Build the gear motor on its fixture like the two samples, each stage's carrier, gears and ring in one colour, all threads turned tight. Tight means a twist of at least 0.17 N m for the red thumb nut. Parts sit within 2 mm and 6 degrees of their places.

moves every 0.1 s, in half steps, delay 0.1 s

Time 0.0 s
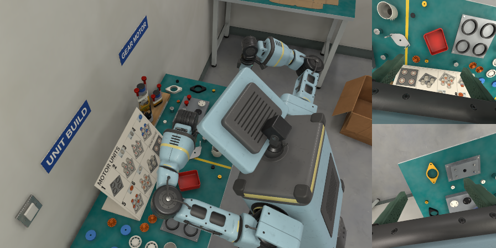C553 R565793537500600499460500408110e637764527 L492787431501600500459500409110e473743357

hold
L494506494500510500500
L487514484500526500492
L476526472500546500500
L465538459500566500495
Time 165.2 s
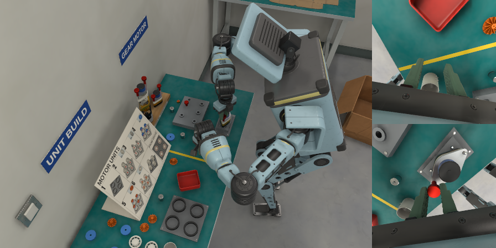C553 R537823505501600500592499539024e539770582 L510828450501600500436501577040e541771380

R500500500501612498500e499500497
R500500500500612500500
R500500500500614500500
R500500500500614500500
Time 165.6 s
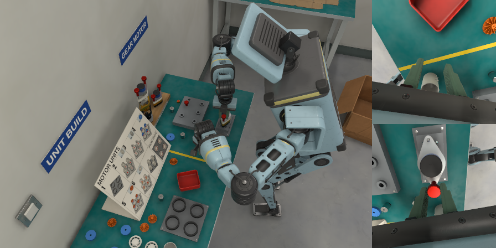C553 R537823505501600500590499456024e539771582 L510828450501600500436501577040e541771380

R500500500503612499500e499502497
R500500500501612498500
R500500500500612500500
R500500500502612501500e500502500
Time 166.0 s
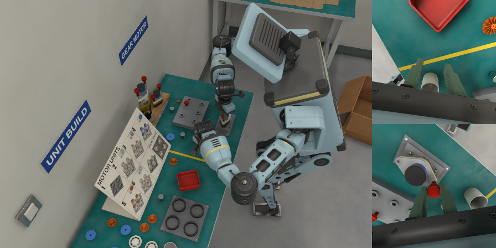C553 R538823505502600500525500403024e539773581 L510828450501600500436500577040e541771380

R500500500502612501500
R500500500502614501500
R500500500500612500500
R500500500500610500500e500502500
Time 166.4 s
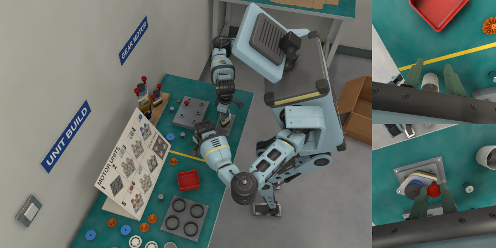C553 R538823505501600500444501417024e539774581 L510828450501600500436501577040e541771380

R500500500500598500500
R500500500500558500500
hold
hold
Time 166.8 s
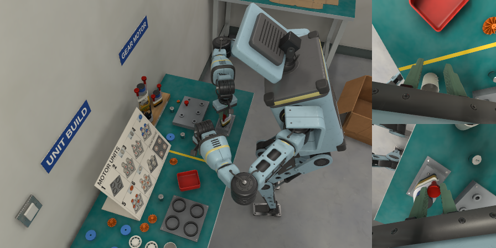C553 R537823505501600500408501460024e539774581 L510828450501600500436501577040e541771380

R500500500500500500510
R500500500500500500508
hold
hold
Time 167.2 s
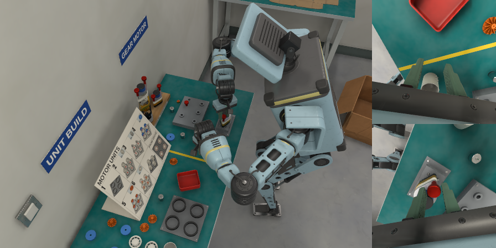C553 R537823505501600500408501461032e539774581 L510828450501600500436501577040e541771380

R500500500500498500500
R500500500500466500500
R500500500500420500500
R500500500500396500500
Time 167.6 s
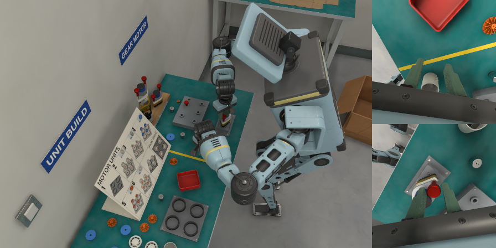C553 R538823505501600500423501436032e539774581 L510828450501600500436501577040e541771380

R500500500500388500500e498488499
R500500500500388500500
R500500500500390500500
R500500500500390500500
